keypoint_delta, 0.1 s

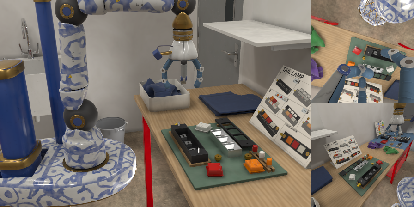R 76 338 1006, 0 100 0, 0 0 100, 66, tips 0 17 124, 46 27 147, -46 27 147. Base. Camera 676, -1 36 93, 100 3 0

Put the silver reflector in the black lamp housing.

R500500500500501505501501496t500500501i500500500m500500500 B535511500
